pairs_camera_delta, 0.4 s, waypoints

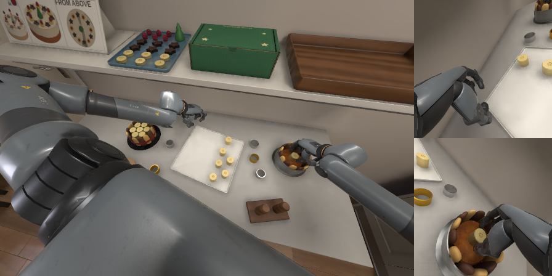R 425 81 660, 1 55 83, -8 -83 55, 23, tips 17 19 124, 26 73 125, 6 44 75, -13 40 66. L -56 -79 721, 0 56 83, -71 58 -39, 19, tips 17 -22 108, 26 -71 109, 6 -44 75, -13 -40 67. Base. Head 30 56. Camera 660, 0 -56 -83

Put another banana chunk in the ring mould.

R: position x=-3 y=-17 z=-25 rotation rx=+0.0 ry=+0.3 rz=+0.4 grip=-1 thumb thumb_x=+0 thumb_y=+0 thumb_z=+0 index index_x=+0 index_y=+0 index_z=+0 middle middle_x=+0 middle_y=+0 middle_z=+0 ring ring_x=+0 ring_y=+0 ring_z=+0 | L: grip=+1 thumb thumb_x=+0 thumb_y=+0 thumb_z=+0 index index_x=+0 index_y=+0 index_z=+0 middle middle_x=+0 middle_y=+0 middle_z=-1 ring ring_x=+0 ring_y=+0 ring_z=-1 | base forward=+0 left=+0 turn_left=+0.0
